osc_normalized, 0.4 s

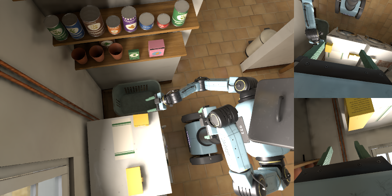R 578 -262 194, 82 0 -57, 0 100 0, 70. L 353 -52 550, 0 0 -100, 0 100 0, 110. Camera 639 10 1355, -5 -27 -96, -99 15 1

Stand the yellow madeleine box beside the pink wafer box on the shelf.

[-0.028, 0.121, -0.099, 0.000, -0.001, -0.013, -0.61, 0.000, -0.001, 0.000, 0.000, 0.000, 0.000, -1.00]
